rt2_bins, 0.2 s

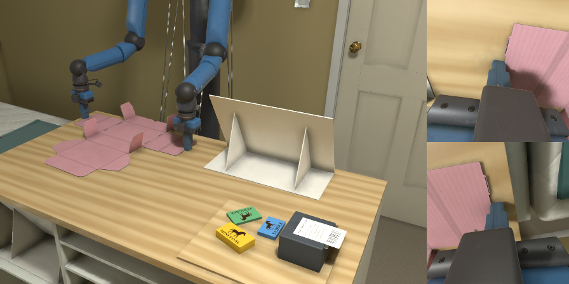R 450 -287 14, 0 -1 -100, -4 -100 1, 0. L 472 289 13, 0 1 -100, -4 -100 -1, 0. Base. Camera 1669 1103 737, -78 -45 -44, -51 86 0

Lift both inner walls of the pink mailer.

0 128 128 132 128 128 128 255 128 127 132 128 128 128 254 128 128 128
